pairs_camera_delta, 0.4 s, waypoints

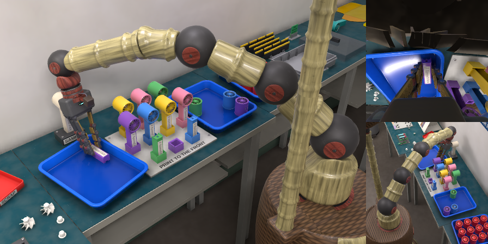R -289 77 1329, 24 89 38, 66 -44 61, 24. Base. Camera 1660, -1 -82 -58

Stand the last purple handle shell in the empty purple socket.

position x=-4 y=-101 z=-86 rotation rx=+6.2 ry=-1.3 rz=+1.0 grip=-5 | base forward=+0 left=+0 turn_left=+0.0
